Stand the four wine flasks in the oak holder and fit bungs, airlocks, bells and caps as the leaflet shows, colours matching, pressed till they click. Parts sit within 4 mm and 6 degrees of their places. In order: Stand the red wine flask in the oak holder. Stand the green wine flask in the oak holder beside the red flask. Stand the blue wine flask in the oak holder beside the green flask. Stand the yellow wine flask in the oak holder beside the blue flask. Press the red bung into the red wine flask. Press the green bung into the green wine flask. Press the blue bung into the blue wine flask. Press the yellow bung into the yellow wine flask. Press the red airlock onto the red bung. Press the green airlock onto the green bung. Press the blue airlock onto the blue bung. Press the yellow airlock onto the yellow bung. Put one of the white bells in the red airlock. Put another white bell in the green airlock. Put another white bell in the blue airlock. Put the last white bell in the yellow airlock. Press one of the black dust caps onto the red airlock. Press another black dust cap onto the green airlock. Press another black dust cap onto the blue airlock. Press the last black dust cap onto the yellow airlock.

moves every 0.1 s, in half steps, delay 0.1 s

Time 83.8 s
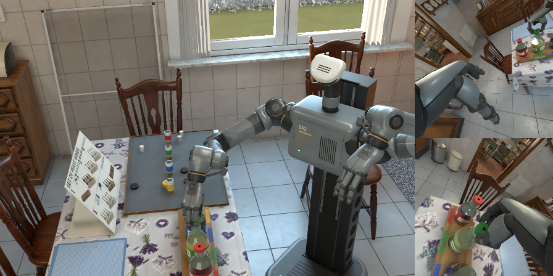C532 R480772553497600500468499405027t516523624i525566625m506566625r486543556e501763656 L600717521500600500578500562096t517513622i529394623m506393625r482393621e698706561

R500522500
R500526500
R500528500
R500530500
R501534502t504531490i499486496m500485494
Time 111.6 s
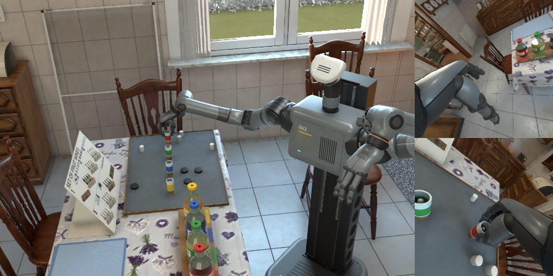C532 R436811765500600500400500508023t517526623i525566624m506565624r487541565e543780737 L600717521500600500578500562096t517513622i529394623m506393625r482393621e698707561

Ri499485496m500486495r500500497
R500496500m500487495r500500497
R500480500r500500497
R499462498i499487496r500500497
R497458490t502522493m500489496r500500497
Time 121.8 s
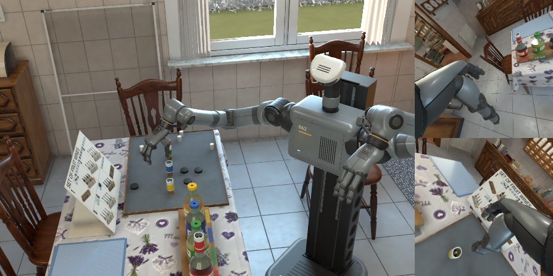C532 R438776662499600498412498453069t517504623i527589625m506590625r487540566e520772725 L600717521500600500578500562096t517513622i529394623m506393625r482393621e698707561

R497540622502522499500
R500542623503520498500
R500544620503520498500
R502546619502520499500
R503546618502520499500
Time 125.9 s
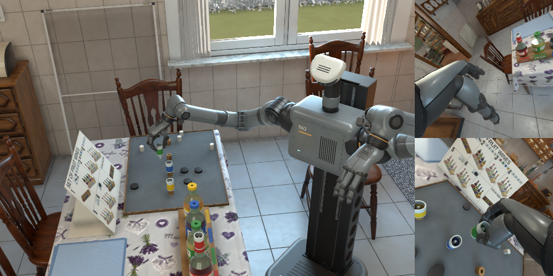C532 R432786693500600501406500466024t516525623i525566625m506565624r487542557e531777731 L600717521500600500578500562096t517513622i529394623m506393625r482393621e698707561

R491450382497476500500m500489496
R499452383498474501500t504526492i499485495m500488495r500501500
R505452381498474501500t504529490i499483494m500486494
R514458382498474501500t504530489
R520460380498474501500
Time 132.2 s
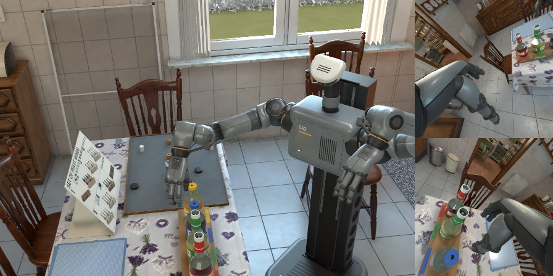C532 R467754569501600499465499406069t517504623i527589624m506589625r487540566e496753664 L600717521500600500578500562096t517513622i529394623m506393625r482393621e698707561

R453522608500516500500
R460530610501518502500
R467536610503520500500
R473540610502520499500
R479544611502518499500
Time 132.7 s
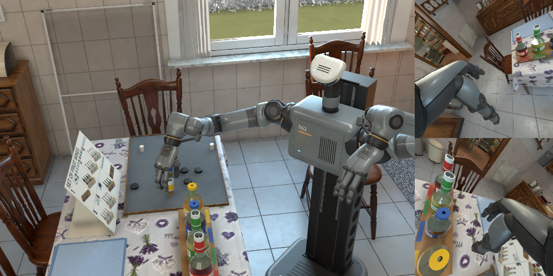C532 R456762599500600499450499413069t517504623i527589624m506589624r487540567e497758690 L600717521500600500578500562096t517513622i529394623m506393625r482393621e698707561

R481546612502518499500
R481544612502520499500
R483546613502520499500
R486546611502520499500
R486548611503520500500
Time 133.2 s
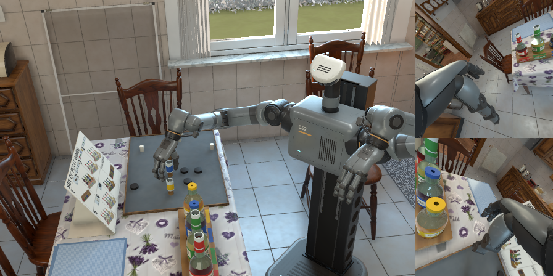C532 R451775632500600499434499425069t517504623i527589624m506589624r487540567e511766719 L600717521500600500578500562096t517513622i529394623m506393625r482393621e698707561

R486548611503518500500
R486548611502518499500
R487548612502518499500
R487550612502518499500
R487550612502516499500
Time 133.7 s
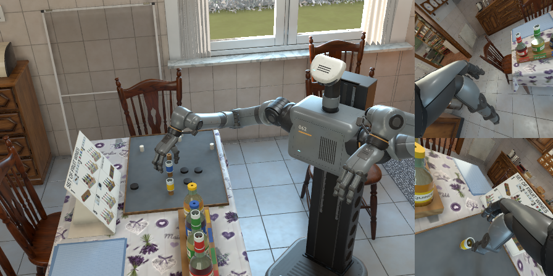C532 R447787662499600499423499437069t517504623i527589624m506589624r487540567e529775732 L600717521500600500578500562096t517513622i529394623m506393625r482393621e698707561

R487548612502514499500
R487548610502514499500
R489544598503512500500
R491540587503510500500
R492530566502506499500
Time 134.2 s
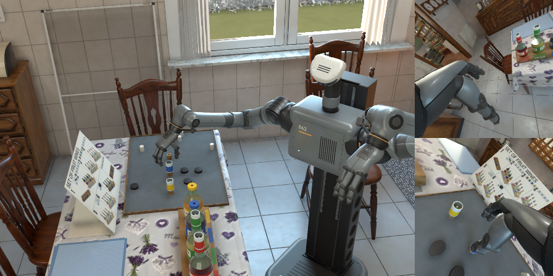C532 R444799689500600500416500446069t517504623i527589624m506589624r487540567e542779737 L600717521500600500578500562096t517513622i529394623m506393625r482393621e698707561

R495522544502504499500
R498514521
hold
R500502500
hold
hold
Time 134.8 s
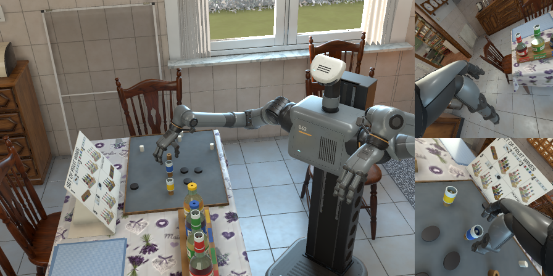C532 R444803695500600501415500448069t517504623i527589624m506589624r487540567e544779737 L600717521500600500578500562096t517513622i529394623m506393625r482393621e698707561

hold
R500514497t500507500i499493500m500494500
R500526497498500501500t500512500i499488500m500489500
R502532499t500513500i499487500m500488500
R502530499t500511500i499488500m500488500
R500522500t500510500i499488500m500488500
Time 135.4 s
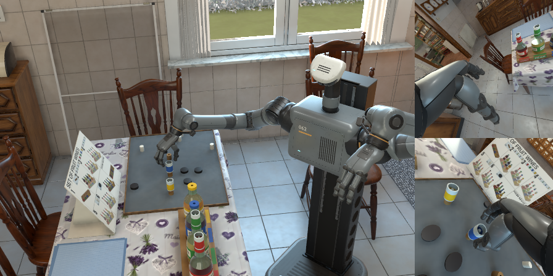C532 R444808695500600500415500448045t517516624i526577625m506578625r487540567e546782737 L600717521500600500578500562096t517513622i529394623m506393625r482393621e698707561

R500512500t500509500i499488500m500488500
R500504500t500509500i500495500m500493500
R500502500t500503500i500499500m500495500
Rt501505499i500496499m500497499
Rt502518495i499489497m500491496r500500498
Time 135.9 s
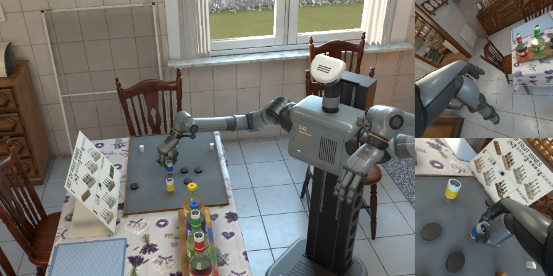C532 R444810695500600500415500448026t517524624i525567625m506566625r487540567e546782736 L600717521500600500578500562096t517513622i529394623m506393625r482393621e698707561

Rt503525492i499486496m500488495r500500497
Rr500500497
R500498500t503524492i499485496m500487495r500500497
R500480500r500500497
R500460500t502523493r500500497
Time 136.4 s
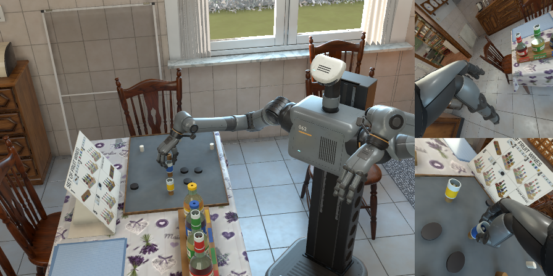C532 R444809695500600500415500448023t517525623i525565625m506564624r487540562e546782737 L600717521500600500578500562096t517513622i529394623m506393625r482393621e698707561

R501454492t502523493i499486496m500489496r500500497
R502454476500496500500t502522493i499487496r500500497
R503450448500492500500t503521494i499488496m500490496
R504444422500488500500t503520494r500501498
R505438406500486500500t503519495i499489497
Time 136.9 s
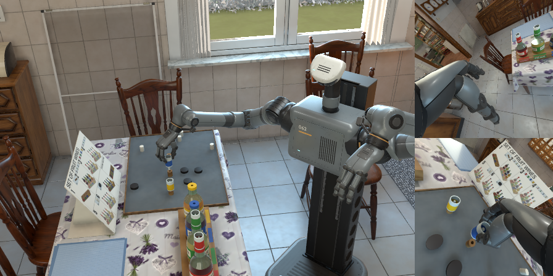C532 R444796685499600500418499443023t516525623i525565625m506565625r487540558e540778736 L600717521500600500578500562096t517513622i529394623m506393625r482393621e698707561

R506434398500482500500r500501499
R506434395500480500500m500491497r500502499
R506434395500478500500
R509436396499478498500
R512438396499478498500t503523494i499487496m500489496
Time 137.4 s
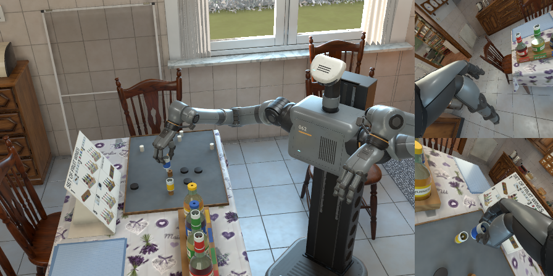C532 R446778656500600501430500429023t516525623i525565625m506565625r486543556e522769729 L600717521500600500578500562096t517513622i529394623m506393625r482393621e698707561

R516440395498476501500t504525492i499486495m500488495
R522444393498474501500t504526492
R528450391497474500500
R534454392497474500500
R541460392497474500500
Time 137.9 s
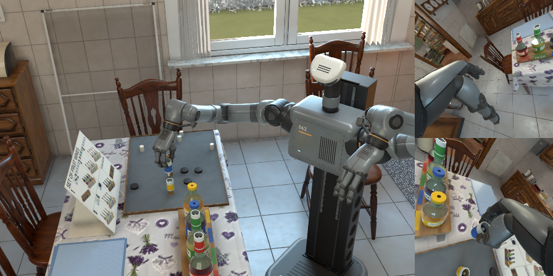C532 R452764627500600501448501414023t516525623i525565625m506564625r486543556e506757716 L600717521500600500578500562096t517513622i529394623m506393625r482393621e698707561

R549466393498476501500
R557474392498476501500
R559478393497476500500
R562484393499476498500
R563488395499478498500
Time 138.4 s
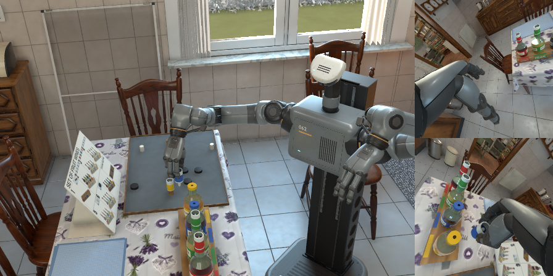C532 R467757599500600501468501405023t516525623i525565625m506564625r486543556e497752697 L600717521500600500578500562096t517513622i529394623m506393625r482393621e698707561

R556494408497484500500
R548498424497488500500
R536506448497490500500
R523510468
R511510484498498501500
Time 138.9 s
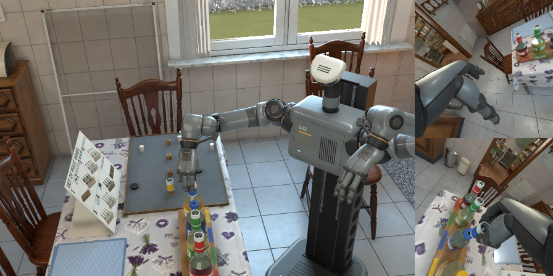C532 R478757581500600501479501402023t516525623i525565625m506564625r486543556e495753682 L600717521500600500578500562096t517513622i529394623m506393625r482393621e698707561

hold
hold
hold
R500506503499500498500t505530490i499484495m500486494
R498512501497500500500t506534487i499482494m500484493
R498516501497500500500t506535486i498481493m500484492
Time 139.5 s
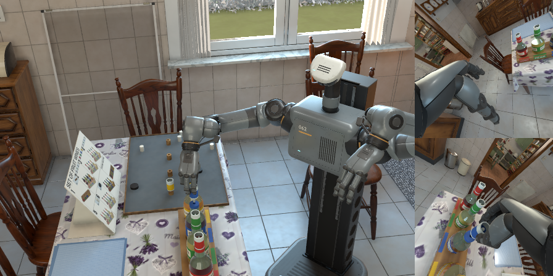C532 R478759581500600500479500402023t516525624i525565625m506564625r486543556e495754682 L600717521500600500578500562096t517513622i529394623m506393625r482393621e698707561

R500518500t505535486
R500528500
R500536500
R500534500t505533487
R501526502
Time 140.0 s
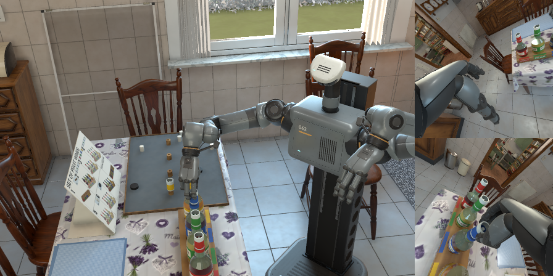C532 R478766580500600499479499402022t517526623i525565625m506564624r486543556e496758685 L600717521500600500578500562096t517513622i529394623m506393625r482393621e698707561

R501524502t504532488i499482494m500485494
R500528500
hold
hold
R500516500
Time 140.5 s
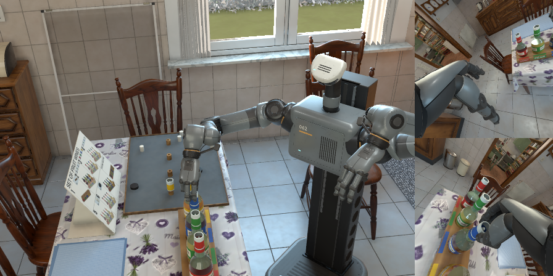C532 R478766581499600497479497402022t517526623i525565625m506564624r486543556e496758685 L601716522500600500578500562096t517513622i529394623m506393625r482393621e698707561

R500508500
R499506498
hold
hold
R500508500
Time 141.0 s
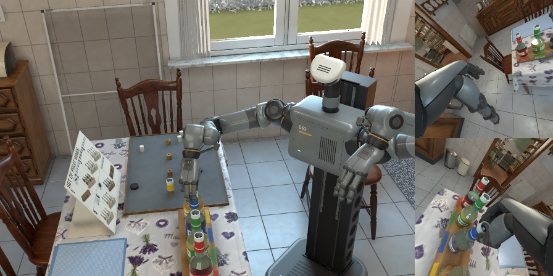C532 R478766581500600498479498402022t516526623i525565625m506564625r486543556e496758685 L600717521500600500578500562096t517513622i529394623m506393625r482393621e698707561

Rt503524492i499487496m500488495
R501504502t501508498i500495499m500496498
R501500502t500499500i500501500m500501500
Rt500499500i500501500m500501500
R501498502t500499500i500502500m500501500
Rt500498500i500502500m500502500
R500492500t500495500i501506500m500506500r500499502
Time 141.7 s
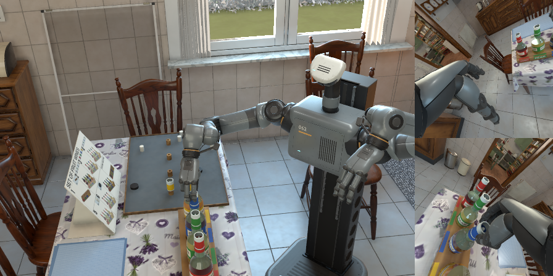C532 R478766581500600499479499402028t516523623i525568625m506567625r486543556e496758685 L600717521500600500578500562096t517513622i529394623m506393625r482393621e698707561

R500474500t500491500i501511499m500512499r500499505
R498458501t500488500i501514499m500516499r500498506
R492456506t500485500i501515500m500516500r500498506
R482466513500502500500i501511500m500511500r500499505
R461480532500504500500
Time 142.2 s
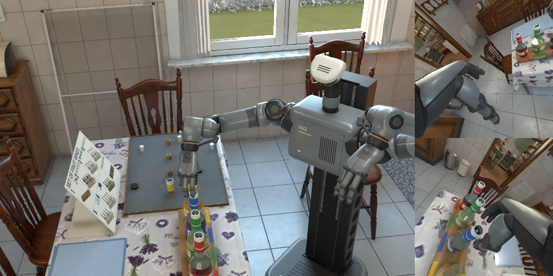C532 R476757582500600499478499402065t516506623i527587625m506588625r487540564e495754683 L600717521500600500578500562096t517513622i529394623m506393625r482393621e698707561

R443490553500506500500r500500502
R432502576500510500500
R434512592500512500500
R443526601500514500500
R454538602500514500500
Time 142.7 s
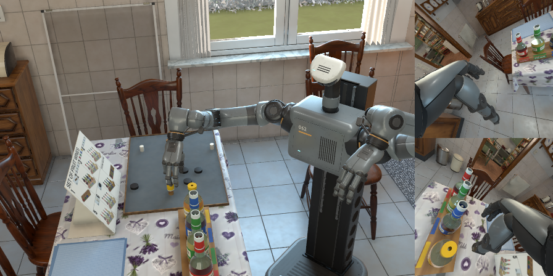C532 R460759603500600498469498405069t516504623i527589625m506590624r487540566e498753700 L600717521500600500578500562096t517513622i529394623m506393625r482393621e698707561

R464548602502514499500
R473554600503516500500
R478562597503516500500
R481568597502516499500
R483570593502514499500
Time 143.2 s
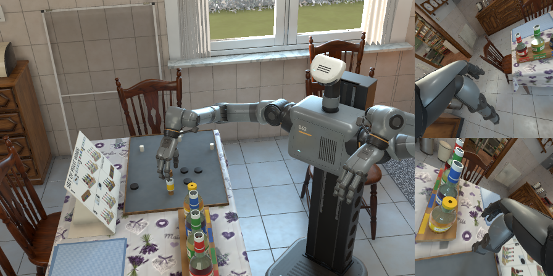C532 R453774630500600498456498410069t516504623i527589625m506590624r487540566e510760721 L600717521500600500578500562096t517513622i529394623m506393625r482393621e698707561

R483574590503514500500
R485578589503514500500
R485580586502514499500
R487572575502510499500
R488566564503508500500
